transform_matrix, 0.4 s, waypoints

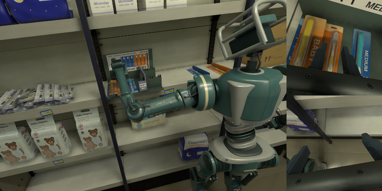R 223 -356 792, 60 23 -77, 35 -94 0, 110. L 395 633 1197, 69 10 -71, 14 -99 0, 31. Base. Camera -589 492 1595, 88 -1 -48, -6 -99 -9
right matrix: 0.718 0.349 0.602 0.223 0.266 -0.937 0.226 -0.356 0.643 -0.002 -0.766 0.792; gripper: 0.110
left matrix: 0.706 0.140 0.695 0.395 0.101 -0.990 0.097 0.633 0.701 0.002 -0.713 1.197; gripper: 0.031
base: 0.000 0.000 0.000

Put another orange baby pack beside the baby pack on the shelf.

right matrix: 0.718 0.349 0.602 0.223 0.266 -0.937 0.226 -0.356 0.643 -0.002 -0.766 0.791
left matrix: 0.700 0.140 0.700 0.399 0.102 -0.990 0.096 0.632 0.707 0.004 -0.707 1.175; gripper: 0.028
